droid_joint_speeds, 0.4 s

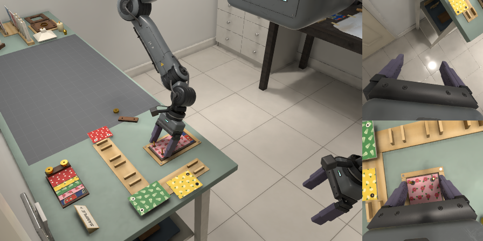R joints 42 40 -122 101 21 -59 -85, 316 -177 28, 52 0 -85, 1 -100 1, 81. L joints -43 100 -39 129 17 -15 -132, 199 348 173, 36 -32 -88, -69 -73 -1, 94. Torso joints 638. Base. Camera 730 524 830, -45 -62 -64, -80 60 -2

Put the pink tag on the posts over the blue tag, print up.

[0.00, 0.00, 0.00, 0.00, 0.00, 0.00, 0.00, 0.00, 0.00, 0.00, 0.00, 0.00, 0.00, 0.00, 0.00, 0.00, 0.000, 0.000, 0.000, 0.000]
